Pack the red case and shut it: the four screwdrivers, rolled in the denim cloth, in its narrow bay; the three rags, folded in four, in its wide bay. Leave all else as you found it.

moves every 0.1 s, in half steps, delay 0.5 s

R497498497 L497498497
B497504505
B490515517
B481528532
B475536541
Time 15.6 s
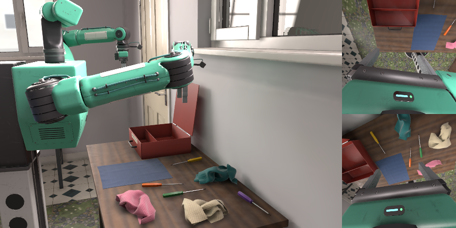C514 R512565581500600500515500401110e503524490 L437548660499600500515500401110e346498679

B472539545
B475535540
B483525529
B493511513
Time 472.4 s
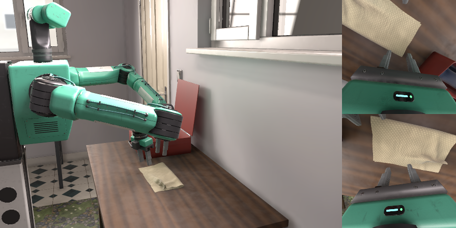C514 R469640584513599510564499423048e493568492 L485640611488599490436500577045e435545679

R493518530501516498500 L497516495499516502500
R494516529501514498500 L495516496497514500500
R492518528500514497500 L497516497497514500500
R493516523500512497500 L497514497499512502500
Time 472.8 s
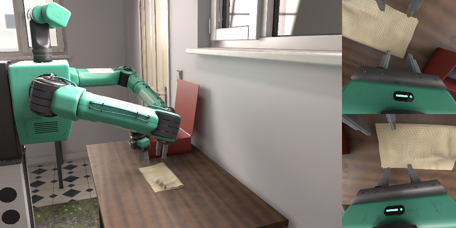C514 R467644592516598508552498415048e493572503 L484644610485598490448501585048e436548678

R496508515501508498500 L497508497
L497502497500502500500
hold
hold
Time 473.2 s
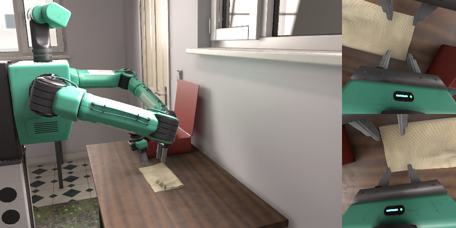C514 R466648599519598506541498409048e491576511 L484648609483598490459502591048e436552677

hold
hold
L500496497
hold
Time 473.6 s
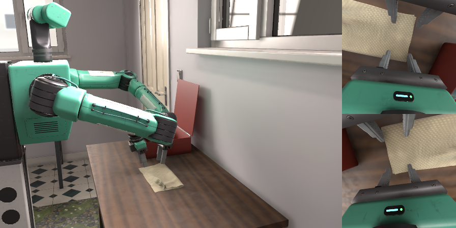C514 R466650602520598505537498407048e489579515 L484650609482598490463503593048e437554676

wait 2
R501510496 L500510500
R502522491 L500522500e506510490
R501524493 L498524499e505510491
R500518497e499502502 L498516499e502514494
R498510499e499498502 L497510500
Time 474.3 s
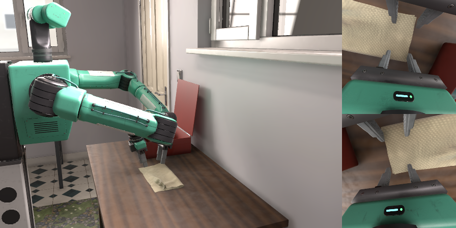C514 R466650602520598505537498407048e489579515 L484649609482598490463503593048e437554676

R497506500 L497508500
hold
R498502499
hold
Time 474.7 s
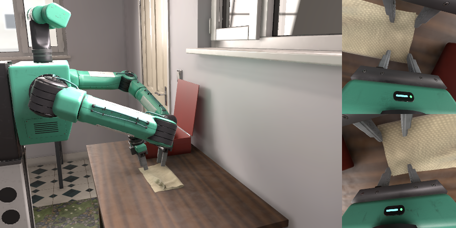C514 R466654601520598505537498407048e489581514 L484653609482598490463503593048e438555674

hold
R498502499497500497500 L500500500
R498504499495500496495 L500500500500500500496
L498500499
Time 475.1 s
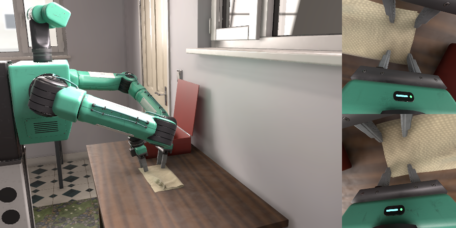C514 R466656601520598506537498407048e488581514 L484655609482598490463503593048e438556674

R500504497497500500500
R501504496
R501504496500500500496 L498500499500500500495
L500500497
R501504493498500499495 L500500494500500500496
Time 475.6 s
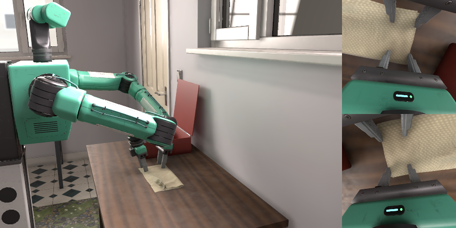C514 R466655601521598505537496407043e488581515 L484655609482598490463502593045e438557674

R502504491 L500500494
R502504491497500500495 L501500493498500499495
R502504491 L501500493
R503504490498500499496 L501500493500500500496
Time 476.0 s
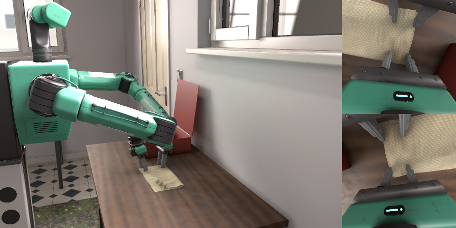C514 R466655601521598505537496407039e488581515 L484655609482598490463502593039e438557674

R502504488 L502500491
R502504488498500499495 L501500490500500500495
R502504488 L501500490
R502504488500500500495 L502500491500500500496
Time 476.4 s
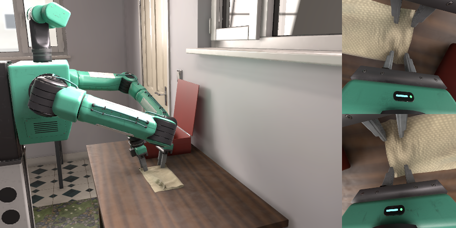C514 R466656600521598504537496407030e489581514 L484655608482598490463503593030e438557673

R503504490 L502500491
R503504490497502500495 L501500493498500499495
R503504490 L501500493
R502504491498500499495 L501500496500500500497
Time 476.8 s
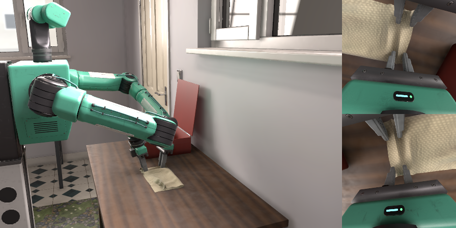C514 R467656599521598504537496407022e489581513 L485655607482598490463502593022e439557672

L501500496
R501504493500500500500 L500500494500500500497
hold
L500500497500500500503
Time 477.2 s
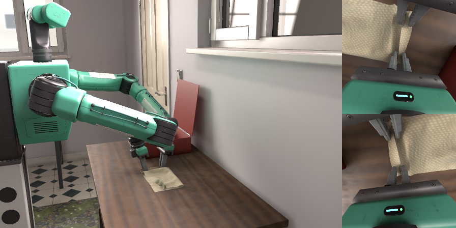C514 R468656597521598504537496407014e489581511 L485655605482598490463503593013e439558671

R498504496500500500496 L498500499500500500497
L498500499500500500497
hold
R500504497
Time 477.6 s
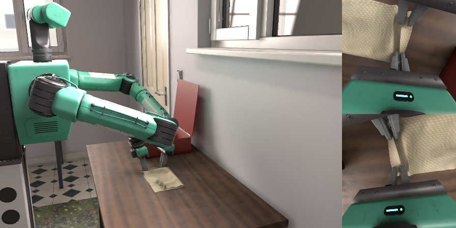C514 R468656596521598504537496407011e489580510 L486655604482598490463503593006e440558670

R500504497498500499495
L498500499500500500490
hold
hold
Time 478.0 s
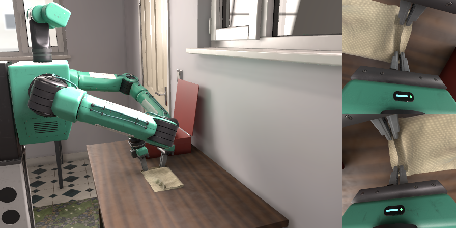C514 R468656596521598504537496407005e489581510 L486655604481598490463503593006e440558670

hold
hold
R500504497499500502510
R500504497499502502504
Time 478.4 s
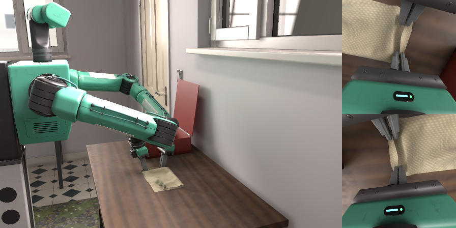C514 R468656596522598504537495407003e489580510 L486655604481598490463502593005e440558670

R498504499500502500503
hold
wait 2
R497504500500500500508
hold
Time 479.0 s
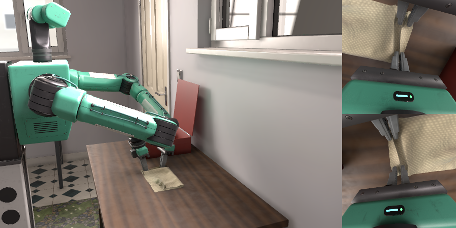C514 R468656596521598503537495407004e489580510 L486655604481598490463502593005e440558670

R497504503500500500507
R495504506
R496504507500500500508
R496504507
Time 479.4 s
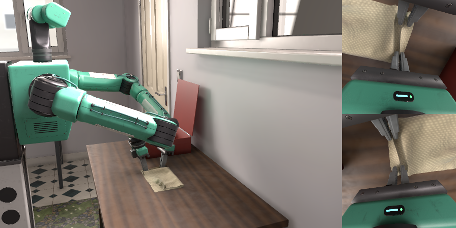C514 R468656596521598503537495407017e489581510 L486655604481598490463502593005e440558670

R495504509500500500508
R494504510
R494504510500500500507
R491504511
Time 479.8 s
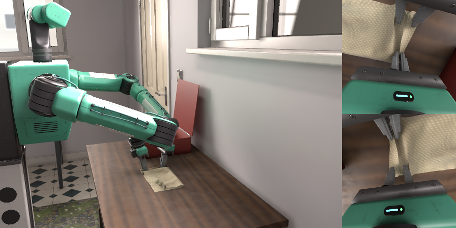C514 R468655597521598504537496407031e489581511 L486655604481598490463502593005e440558670

R492504509
hold
hold
hold
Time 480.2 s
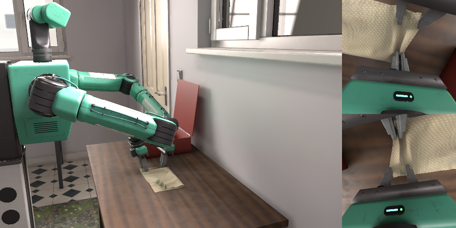C514 R467655599521598504537496407045e489581513 L486655604481598490463502593005e440558670

R496504499502500501500
R496506499506500502500
hold
hold
hold
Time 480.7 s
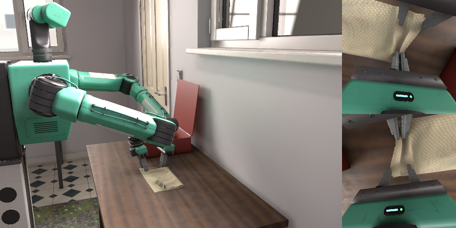C514 R467655600521598504537496407045e488582515 L486655604481598490463502593005e440558670

hold
R496504499502500501497e500498503
hold
hold
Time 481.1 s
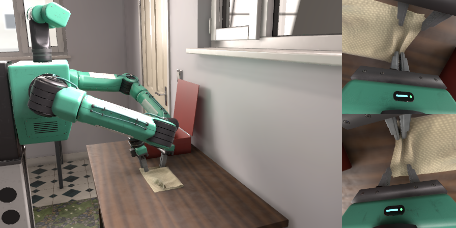C514 R467656600520598507537499407045e488582513 L486655604481598490463502593005e440558670

hold
hold
hold
hold
hold
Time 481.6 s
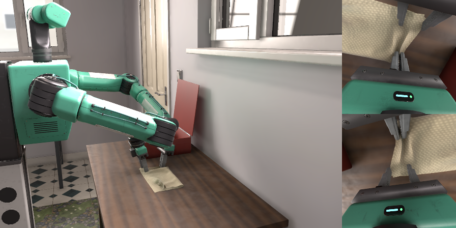C514 R467656600520598507537499407045e489581513 L486655604481598490463502593005e440558670

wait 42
R497504497499500502495
R497504495
R497504495500498500493
R498504493
R499504492499500502496
R501504490
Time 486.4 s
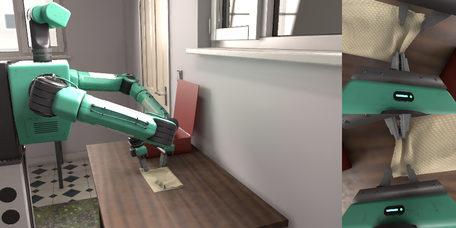C514 R467656601520598507537499407042e489581513 L486655604481598490463502593005e440558670

R502504491500500500496
R502504491
R502504491498500499495
R501504490
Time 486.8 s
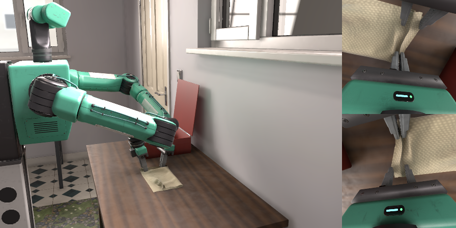C514 R466656600520598508537500407033e489581512 L486655604481598490463502593005e440558670

R501504490499500502496
R501504490
R502504491500502500495
R502504491
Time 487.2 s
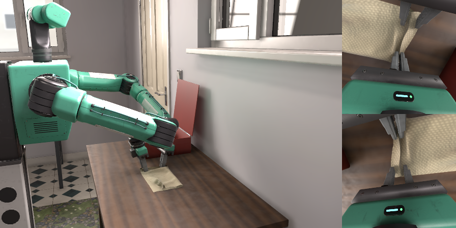C514 R467656599520598508537500407025e489581511 L486655604481598490463502593005e440558670

R502504491498500499496
R501504493
R500504494
R500504494500500500496
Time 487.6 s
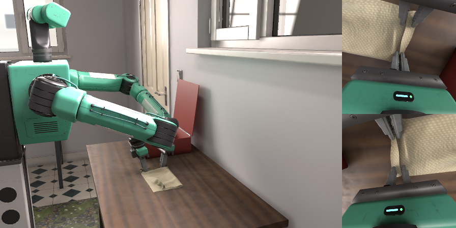C514 R467656597519598507537500407017e489581509 L486655604481598490463503593005e440558670

R500504494500500500496
hold
R498504496499500502490
hold
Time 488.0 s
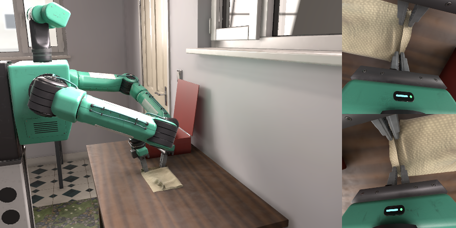C514 R468656596520598507537499407011e489581508 L486655604481598490463502593005e440558670

hold
hold
R498496499 L500490497501500498500
R500486497 L500480497503500500500
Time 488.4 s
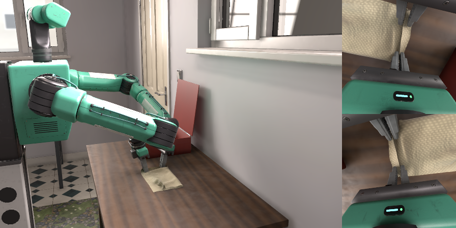C514 R468656596520598508537500407010e489581508 L486655604481598490463502593005e440558670

R500474497503500500500 L500472497
R498464499 L500464497502500501500e504480498
R496458499e508474499 L497458497e504472501
R496452499500498500500 L497452497502498501500
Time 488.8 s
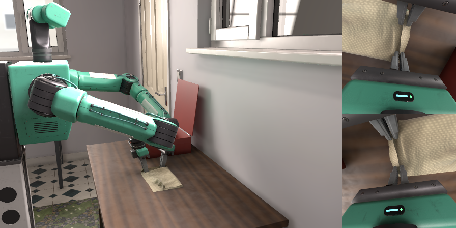C514 R468656596519598507537500407008e489581508 L486655604481598490463502593005e440558670

R498440499498496499500 L497440500500496500500
R498430499 L497430500500496500500
R497418500500496500500e504480501 L497418500500496500500e494454510
R496412499e512450502 L496410499502496501500e494448508
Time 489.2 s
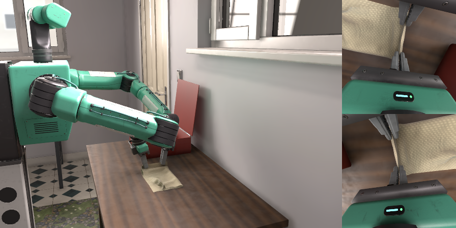C514 R468650596519598509537501407004e490579506 L486649604481598491463501593005e440554670

R496408499500496500500e515434504 L496406499502496501500e491450511
R496408502499494502500e510442503 L496406505500496500500e488452511
R497406500499490502500 L494404508500490500500e483454517
R500402500498484499500 L494400510500482500500e479452519
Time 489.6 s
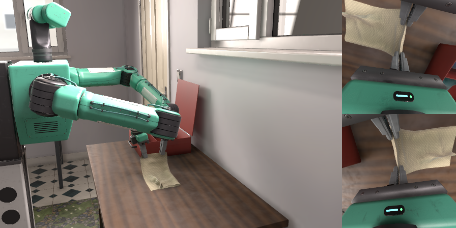C514 R468635596520598508539500408004e493571507 L486635604481598491460500592005e439547673

R500400500498476499500 L491398514500476500500e475450521
R500404500500472500500 L489404517499472502500e472452521
R502416501500470500500 L489414519499470502500e469454521
R500432503500470500500 L488430521502472501500
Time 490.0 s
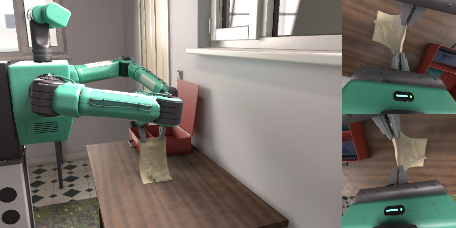C514 R468615596518598509543500410004e495560507 L485615604482598491457500590005e437534676

R501442508500470500500 L488440524500472500500
R502448513500472500500 L487448528500470500500
R503452518500472500500 L486452532500470500500
R503456521500470500500 L487456534500470500500e464476524
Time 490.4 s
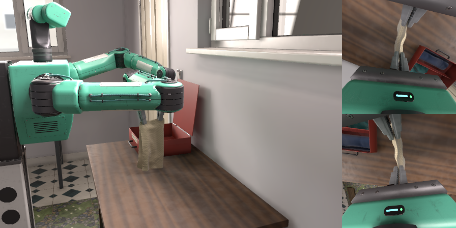C514 R468593596517598512560500420004e496547506 L484593608484598487440501580005e430523681

R503462524500470500500 L487462537499470502500
R504466527500470500500 L486466538499470502500
R505474531500470500500 L486472541500470500500
R507480532501470498500 L486480541502472501500
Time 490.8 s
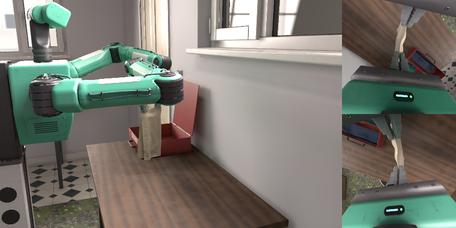C514 R469581598513598516576500435004e496540505 L481580614487598484423500564005e423516686

R507486535501470498500 L488486542502470501500e465494523
R509490536500470500500 L489490543500470500500e463494522
R512494542500470500500 L490492549500470500500e462498523
R514494548500470500500 L493494554500470500500
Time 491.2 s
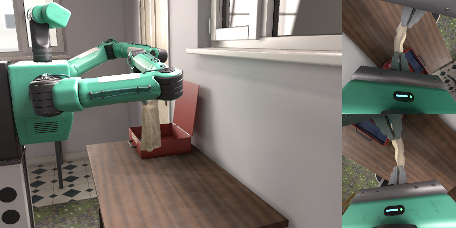C514 R470573604509598518589500455004e496537509 L479572622491598481411500545005e414511692

R516494553501470498500 L496496557500470500500
R519496555501472498500 L499496557500470500500
R519496555500474500500 L499494554502472501500e471502515
R517496554502474501500 L499496554503474500500e473502514
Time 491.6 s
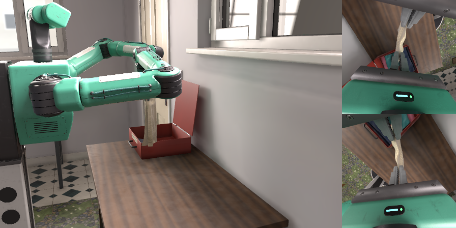C514 R472570613505598520597500477004e495536514 L476570632495598480403500523005e405510698

R516496550503476500500 L500496550501478498500e476506513
R514498548501478498500 L501498548500480500500e480508512
R515498547501482498500 L501498545500480500500e482504509
R514498546501484498500 L502498544500482500500
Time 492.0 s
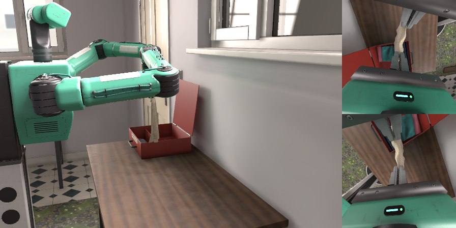C514 R476570625500598520600500499004e493537524 L476569646500598479400500500005e396511703

R514498543501484498500 L502498541502484501500
R512500542501486498500 L502500541502486501500
R512500539500488500500 L503500537501488498500
R510500535500490500500 L503500534501490498500
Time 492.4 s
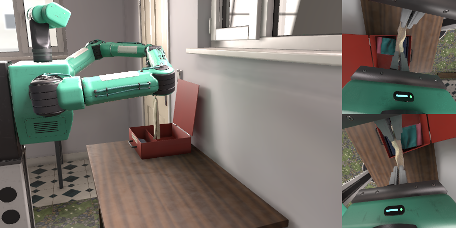C514 R480569637496598520599500517004e490537535 L476569657504598479401500483005e389512707

R506498521501494498500 L502498520500494500500
hold
hold
hold
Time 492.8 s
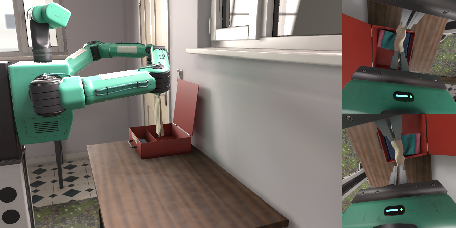C514 R483570648494598520596500528004e485536545 L477569667506598480404500472005e386513708

L497498497
hold
hold
hold
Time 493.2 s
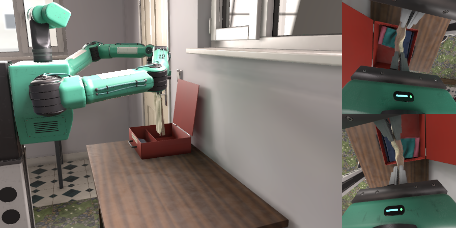C514 R485570652494598519595500532004e482536551 L477569671507598480405500468005e384514709

hold
hold
hold
hold
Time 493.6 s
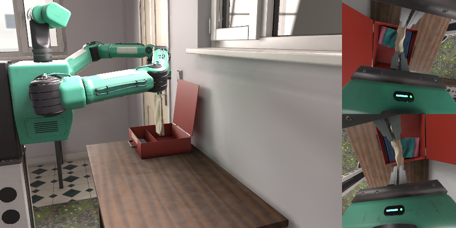C514 R485570652494598520595500532004e482536550 L477569671507598480405500468005e384514709

hold
hold
hold
hold
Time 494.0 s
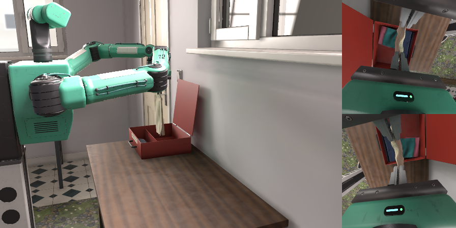C514 R485570652494598520595500532004e482536550 L477569671507598480405500468005e384514709

hold
hold
B500507500
B500519500
B500532500
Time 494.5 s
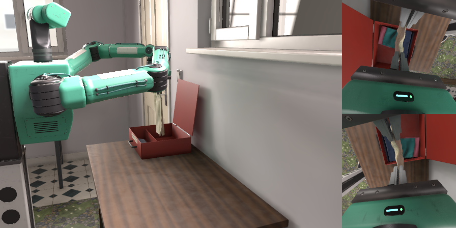C514 R485570652494598520595500532004e482536550 L477569671507598480405500468005e384514709

B500543501
B500551501
B500554500
B500551500
B500546501
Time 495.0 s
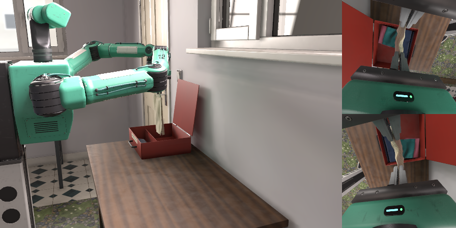C514 R484570654494598520595500532004e481536554 L477569673506598481405500468005e383514713

B500536501
B500525500
B500512500
hold
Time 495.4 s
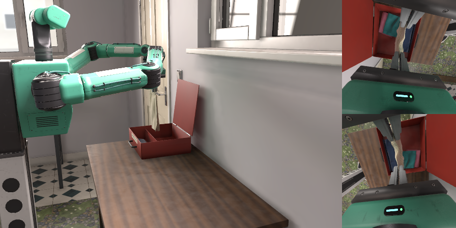C514 R476570676494598519595500532004e474536575 L469570696507598480405500468005e375515733

hold
hold
hold
hold
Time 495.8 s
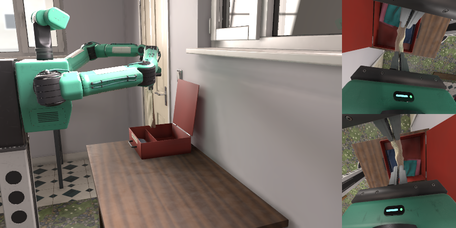C514 R471570692494598519595500532004e469536590 L463570712507598480405500468005e370514749

hold
hold
hold
R498498496 L498498496
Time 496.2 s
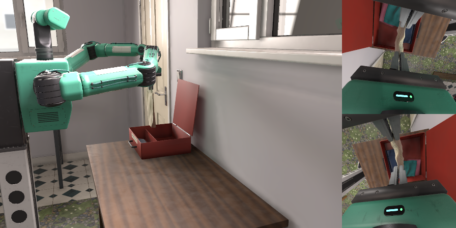C514 R471570691494598520595500532004e469536590 L463569710507598481405500468005e370514749

hold
hold
hold
hold
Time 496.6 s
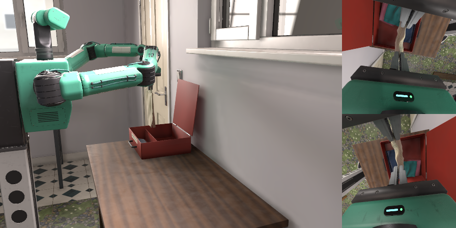C514 R470570693494598519595500532004e468536591 L463569712507598480405500468005e370514749

hold
hold
hold
hold
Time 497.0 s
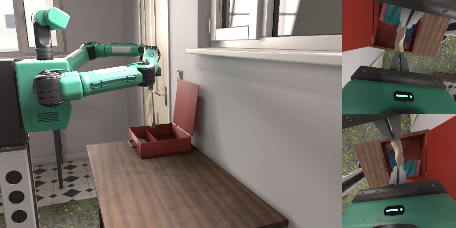C514 R471570693494598519595500532004e468536591 L463570712507598480405500468005e369515749

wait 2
R511504499 L513500500
R524512502 L524506502
R529520503 L526512504
R521524502 L521518502
